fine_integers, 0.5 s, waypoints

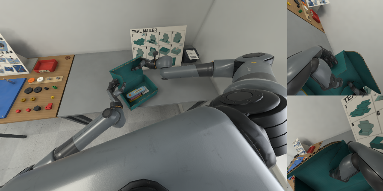R 567 -108 971, -4 95 -29, 97 -3 -25, 16, tips 17 29 124, 25 61 125, 6 62 124, -14 61 121. L 466 -2 984, 69 -72 4, -71 -67 21, 43, tips 17 -18 123, 26 -76 125, 6 -78 124, -15 -77 121. Base. Head -20 63. Camera 110 -23 1459, 43 -15 -89, -34 -94 0
56681,-10848,97148,-15323,-12246,-8510,1599,1667,2928,12367,2480,6131,12454,560,6222,12425,-1380,6073,12117,46648,-226,98362,17168,-5213,16265,4302,1681,-1762,12324,2621,-7621,12457,560,-7808,12419,-1528,-7715,12131,0,0,0,-3486,10986

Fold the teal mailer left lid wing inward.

56629,-10703,97130,-15346,-12260,-8520,3795,1651,1812,12330,2603,7525,12452,560,7306,12424,-1502,7318,12118,45067,3328,98440,15927,-6418,15041,4571,1682,-1649,12321,2639,-7783,12455,560,-7782,12421,-1573,-7907,12119,2,-2,3,-3484,10987
